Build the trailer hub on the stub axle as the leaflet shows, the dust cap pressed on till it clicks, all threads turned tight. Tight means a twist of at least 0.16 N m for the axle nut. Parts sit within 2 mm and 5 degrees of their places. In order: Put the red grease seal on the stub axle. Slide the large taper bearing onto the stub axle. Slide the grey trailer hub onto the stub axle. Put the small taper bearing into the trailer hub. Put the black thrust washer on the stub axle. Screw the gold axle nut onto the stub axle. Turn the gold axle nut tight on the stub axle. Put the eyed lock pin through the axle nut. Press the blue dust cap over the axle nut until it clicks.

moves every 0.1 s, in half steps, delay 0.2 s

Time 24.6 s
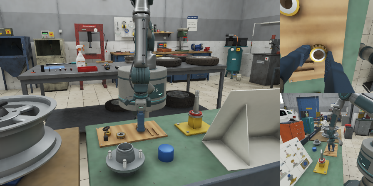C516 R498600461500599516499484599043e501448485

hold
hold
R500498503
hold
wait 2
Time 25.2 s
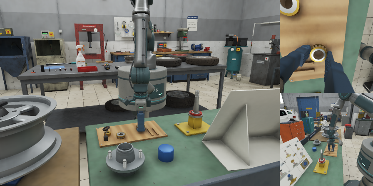C516 R498600461500599516499484599043e501448485

R500480503
R502458504500498500500
R509432504500496500500
R519412501500494500500
R536398504500492500500
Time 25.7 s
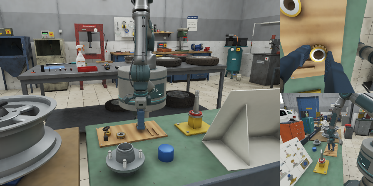C516 R499594462500599516498484599043e502441489

R553396506500488500500
R569402508502486501500
R579410507502484501500
R589418507501484498500
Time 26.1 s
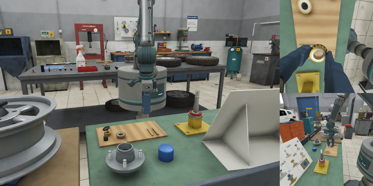C516 R508573462498599515491485598043e510427502

R595424509501482498500
R599432510501482498500
R605440509501484498500
R609448510501486498500
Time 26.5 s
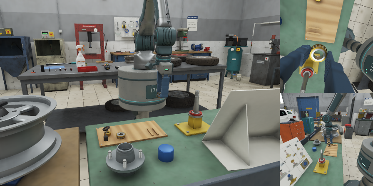C516 R527556463496599515479484596043e519419514

R612456509500486497500
R606474510500488497500
R595490509501492498500
R567508506
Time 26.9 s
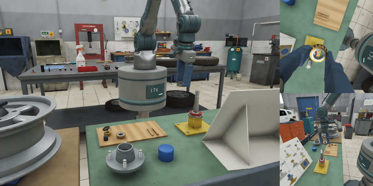C516 R550546465494599515468484593043e529417519

R536518504
R512514501
R502504501498498499500
hold
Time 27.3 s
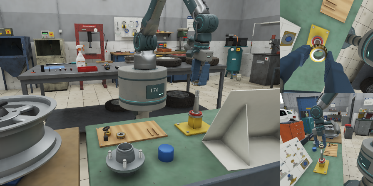C516 R562548466494599515466484593043e534420518

hold
R500510500
R500524500
R500528500
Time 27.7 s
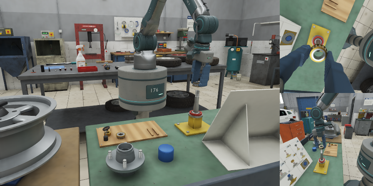C516 R562549466494599514465484592043e535420517

R499524502
R499526502
R499532502
R499548502
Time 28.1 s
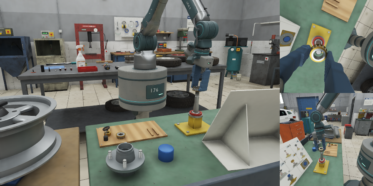C516 R562555465494599515465484592043e536423514

R499562502
R498568503497502498500
R498566503494502498500
R498554503494500498500
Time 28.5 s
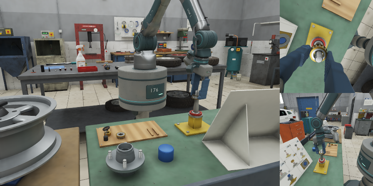C516 R562567465494599515465484592043e540430507

R499540502
R499526502498500499500
R499514502498500499500
R498504503
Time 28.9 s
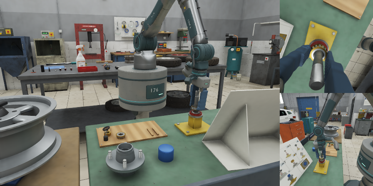C516 R562579465495599512465487593043e542435503

hold
R498498503
hold
R498498503500500500513
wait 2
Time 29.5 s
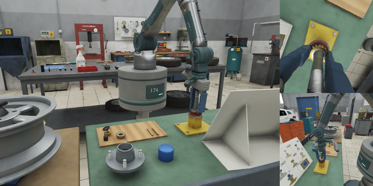C516 R562580465496599511465488593043e542435503

hold
hold
R500498503
R499498504
hold
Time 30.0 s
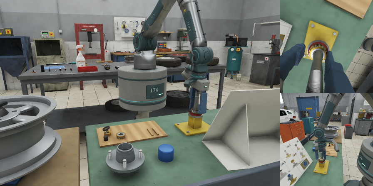C516 R562580465496599511465488593056e542435503

hold
hold
R499478502500500500519
R499454502
R499428504
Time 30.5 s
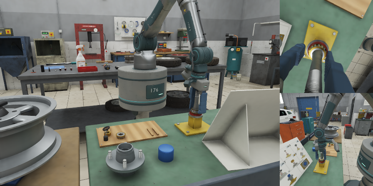C516 R562580466496599511465488593056e542434503

R500412503
R500402503
R498402499500502500500
R489416485498516496500
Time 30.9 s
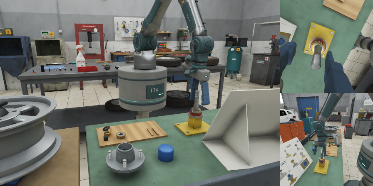C516 R562564466496599511465488593075e537424513

R478434469497532493500
R464454451500552490500
R455470440505566486500
R451482438506570485500
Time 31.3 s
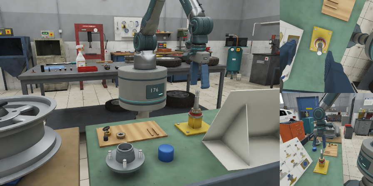C516 R559547462501600509481491598075e529418518

R453488442509570484500
R457492447512570484500
R461496447515570483500
R465498450515570483500
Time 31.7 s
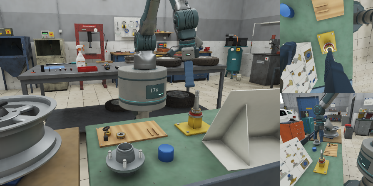C516 R549544448518598511531484594075e519421511

R465498453517568483500
R466498455518566481500
R467500454520566480500
R468500455521566478500
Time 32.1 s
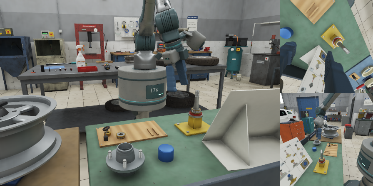C516 R541544437536593509570467563075e511425504

R468500455522566476500
R468500455523564475500
R468502455524562473500
R468502455528560471500
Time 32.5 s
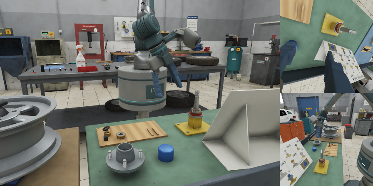C516 R533544427554584502583446515075e502431498

R468502455529560469500
R467504454528558468500
R467504454529558467500
R465506453530556465500
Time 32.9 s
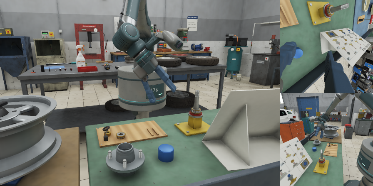C516 R527545416570571491565432467075e493439492

R464506451531554463500
R462508450531552461500
R463508449530552458500
R460512446532550456500
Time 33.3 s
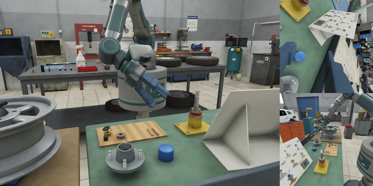C516 R519547405580555475524433430075e484448487

R457514444530548455500
R453518442530546452500
R450522436529544449500
R444532430526542447500
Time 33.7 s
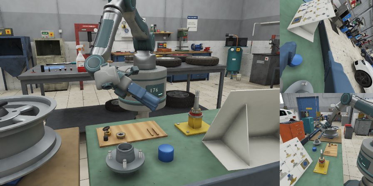C516 R509551393582536456475452416075e477461483

R439542427521540446500
R445554433514534453500
R457562447509526464500
R473554468505516476500
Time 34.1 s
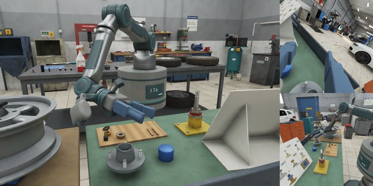C516 R497559377576515437439486422075e471483477

R489538487502510487500
R498518499
R500504503500502500500
R500496503
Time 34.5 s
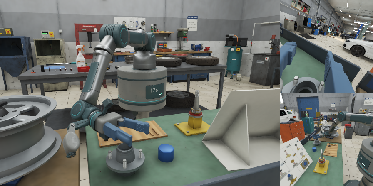C516 R492569370571505430430500429075e470496476

hold
R502500501
R500514497
R496532495
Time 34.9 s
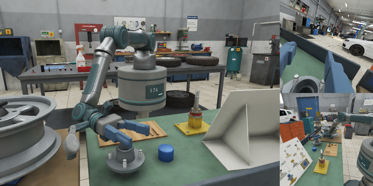C516 R492570370571506430429500429075e470497476

R495542496
R498542499
R504530505
R506516509
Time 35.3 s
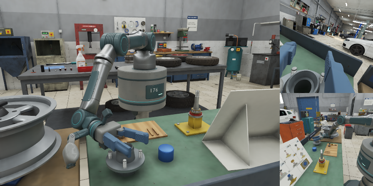C516 R491579369571506430430500429075e470507476

hold
R502498504
hold
hold
R502498504498500499460
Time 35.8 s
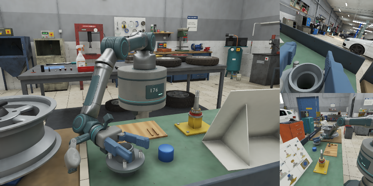C516 R491581369571506430430499429075e470508476

R502498504498500499460
R502498504500500500460
R502498504500500500460
R500500503501500498490
R500500503501500498490
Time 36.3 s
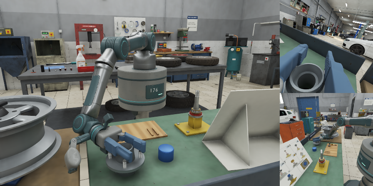C516 R492581370571505430430499429050e470508476

R500500503501500498490
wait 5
R500484503
R500468503
R504438505501498498500
R509412511502494501500
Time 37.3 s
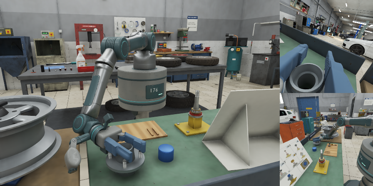C516 R492581370571505430430499429050e470507476

R519394521503490502500
R531394529503486502500
R542402538503484502500
R550412546504482501500
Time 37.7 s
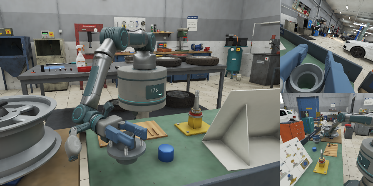C516 R494565373574503433433499426050e470489476

R557420554504478501500
R561426556503476502500
R563434560502474501500
R565438564502474501500
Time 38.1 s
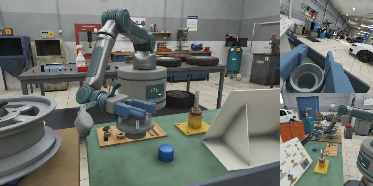C516 R505549383582504443443499418050e474473479

R567444568503472502500
R570446570502472504500
R570452570502472504500
R572456572503470502500
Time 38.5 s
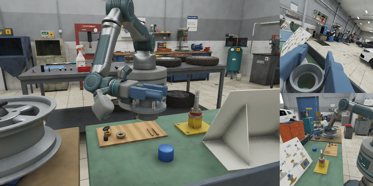C516 R519539396591504459459499409050e479462481

R572460572503470502500
R571462573502470504500
R571464573502470504500
R571466573502472504500
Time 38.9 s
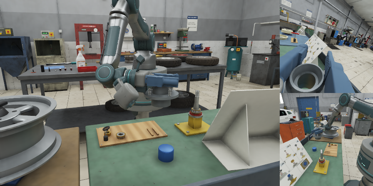C516 R534532410597503478478499403050e486455483

R571470576502472504500
R571474576502472504500
R571476576504474505500
R571478576503476507500
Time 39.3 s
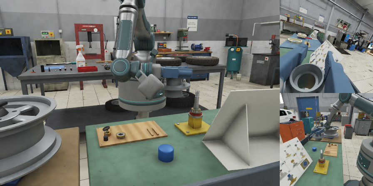C516 R549528425600503497497498400050e494450484

R571480576501478506500
R571482576501480506500
R569488575502480504500
R569492572501482506500
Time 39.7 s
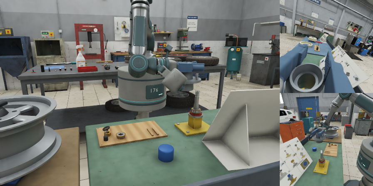C516 R564525440599503513513498401050e504445487

R562500564503486507500
R551504556503490507500
R534508539
R518508523501496506500
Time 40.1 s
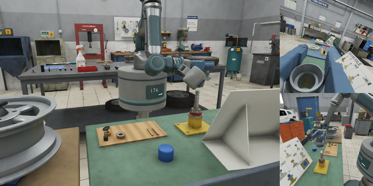C516 R578526454597503523524499403050e513443488

R506502512
hold
hold
R501492506501500508500
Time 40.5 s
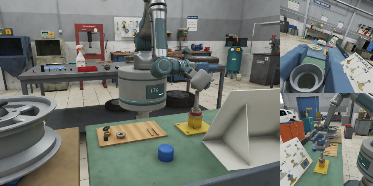C516 R582528458597503526526498403050e515444487

hold
R499498504501500508500
R494506505
R494512505503500507500
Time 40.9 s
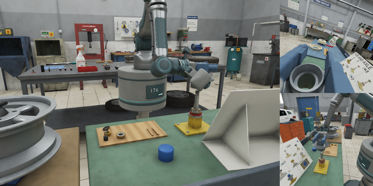C516 R582528458597504526526499403050e515443488

R496516505
R499520504
R502522504503500507500
R500528503
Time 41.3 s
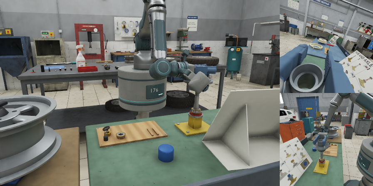C516 R581533458597505526526499403050e514447486

R499536504
R499540504
R499542504
R499542504
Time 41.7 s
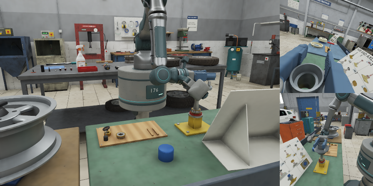C516 R581541458597505526526500403050e515453482

R500542503
R500536503
R499528504
R499520504
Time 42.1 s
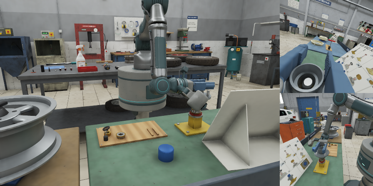C516 R581552458597505526526499403050e515462477

R499516504
R500512503
R500510503
R500510503
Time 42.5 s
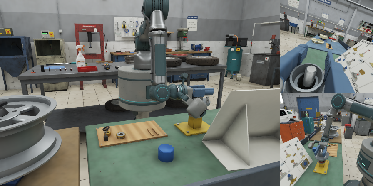C516 R581557458597505526526500403050e515466476

R499508504
R499506504
hold
hold
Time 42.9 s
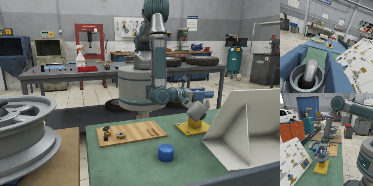C516 R581559458597505526526499403050e515468475

hold
hold
R500498503
R500494503
R503494502
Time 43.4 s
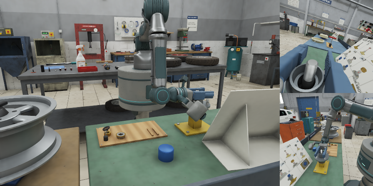C516 R581560458597506526526499403050e516468475

R503496502
R502500504
R500500503501500506500
hold
